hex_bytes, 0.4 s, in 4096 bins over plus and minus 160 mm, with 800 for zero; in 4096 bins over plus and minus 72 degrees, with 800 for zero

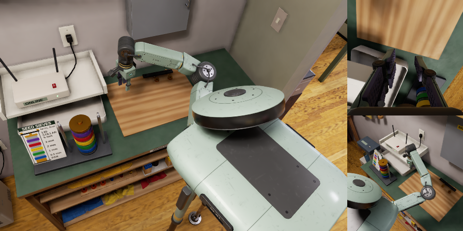R -139 941 865, -8 99 9, 63 11 -77, 34. Base. Camera 1975, 8 80 59, 99 -11 0

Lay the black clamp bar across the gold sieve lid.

C136BB9DE85781388DB6B800800800
